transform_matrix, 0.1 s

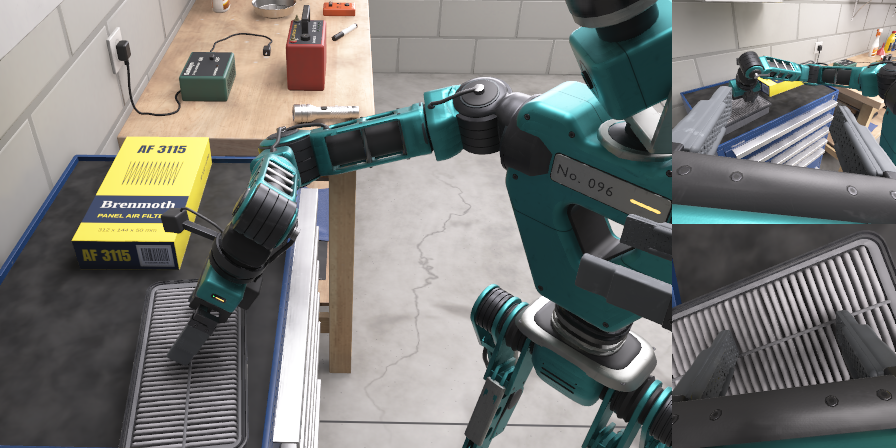R 536 -312 72, 37 -36 -86, -74 -67 -4, 94. L 336 108 332, 9 -99 -7, -99 -7 -15, 94. Camera 823 258 698, -55 -57 -60, -72 69 0
right matrix: 0.559 -0.742 0.371 0.536 -0.649 -0.669 -0.362 -0.312 0.516 -0.038 -0.856 0.072; gripper: 0.094
left matrix: -0.142 -0.986 0.086 0.336 -0.081 -0.075 -0.994 0.108 0.987 -0.148 -0.069 0.332; gripper: 0.094

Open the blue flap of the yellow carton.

right matrix: 0.506 -0.798 0.327 0.535 -0.695 -0.602 -0.392 -0.296 0.510 -0.029 -0.860 0.069
left matrix: -0.141 -0.986 0.085 0.336 -0.081 -0.075 -0.994 0.108 0.987 -0.147 -0.069 0.332
